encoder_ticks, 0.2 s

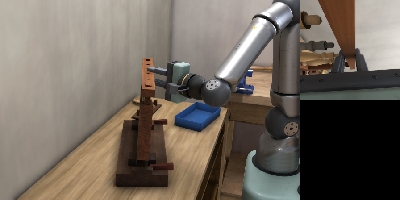R joints -28 3 29 128 -98 83 43, 444 206 275, 92 -39 1, -3 -3 100, 21. Torso joints 247. Base. Camera 135 1178 568, 29 -89 -34, -95 -31 2
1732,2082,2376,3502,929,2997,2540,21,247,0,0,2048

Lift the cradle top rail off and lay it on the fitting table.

1732,2080,2374,3500,921,3002,2540,0,247,0,0,2048
